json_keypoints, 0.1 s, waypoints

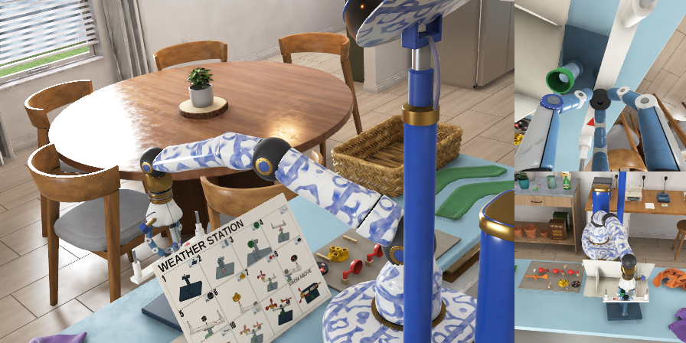R 651 202 157, -1 2 -100, 99 -14 -1, 25, tips 0 -21 146, 18 9 146, -18 10 146. Base. Camera -583 975 1048, 67 -60 -43, -70 -71 -10
{"arm": {"points": [652.0, 199.6, 277.4, 628.8, 205.0, 157.7, 673.4, 198.6, 157.2], "thumb": [0.0, -20.9, 146.2], "index": [18.1, 9.3, 145.8], "middle": [-17.7, 9.9, 146.3]}, "base": [0.0, 0.0, 0.000]}

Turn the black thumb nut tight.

{"arm": {"points": [651.1, 199.6, 279.0, 641.7, 213.8, 159.2, 661.6, 190.0, 158.8], "thumb": [0.0, -8.8, 141.0], "index": [2.7, 2.3, 138.3], "middle": [-2.5, 1.2, 138.2]}, "base": [-0.2, -0.3, 0.000]}
